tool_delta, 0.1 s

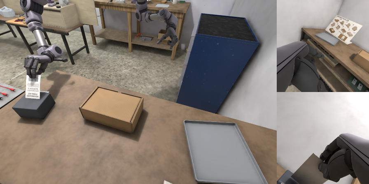R -492 408 533, -9 50 -86, 2 -86 -51, 0, tips 16 46 120, 21 56 124, 5 54 123, -12 43 56, -28 41 51. L 180 408 880, -61 57 -55, -67 0 74, 71, tips 15 12 123, 26 -103 125, 5 -44 74, -11 -40 66, -27 -38 60. Base. Camera 561, 1 69 73, 100 -1 0

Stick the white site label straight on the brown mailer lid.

R498530484499500500500t505528483i498480490m500484491r500500500l500500500 L500500500500500500499t500500500i500498499m500500500r500500500l500500500 B500500500
